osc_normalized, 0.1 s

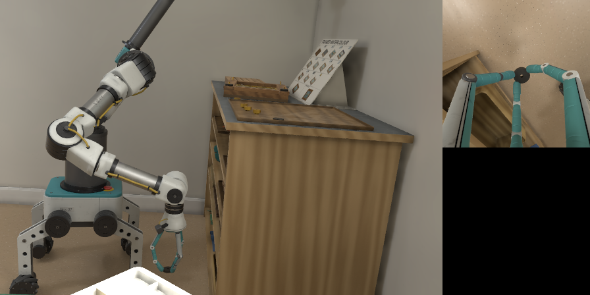R 306 -472 273, 1 0 -100, -34 94 -1, 22, tips 0 -9 198, 25 13 200, -12 9 199. Base. Camera 116 -1784 1016, 23 94 -23, 97 -22 8

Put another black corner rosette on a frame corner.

[0.000, 0.001, 0.017, 0.000, 0.000, 0.000, 0.92, 0.000, 0.000, 0.000, 0.000, 0.000, 0.000, 0.000, 0.000, 0.000, 0.000, 0.000, 0.000]
